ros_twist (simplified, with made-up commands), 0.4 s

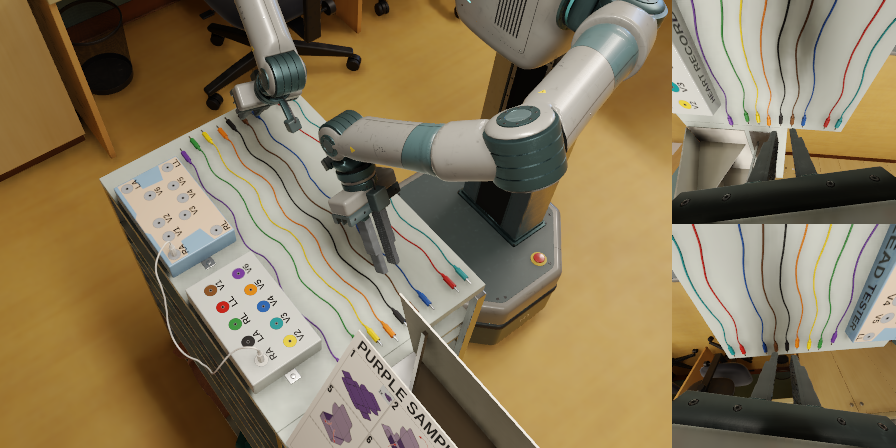R 582 -225 112, 3 -55 -83, 98 -16 14, 22. L 579 241 111, 3 55 -83, -98 -16 -14, 22. Base. Camera 1055 734 1241, -33 -45 -83, -81 59 0

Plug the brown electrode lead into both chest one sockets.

right_twist: {linear: {x: -0.036, y: -0.108, z: -0.127}, angular: {x: -0.34, y: 0.28, z: 0.28}}
right_gripper: {position: 0.022}
left_twist: {linear: {x: -0.033, y: 0.080, z: -0.126}, angular: {x: 0.34, y: 0.27, z: -0.27}}
left_gripper: {position: 0.022}
cmd_vel: {linear: {x: 0.000, y: 0.000}, angular: {z: 0.000}}
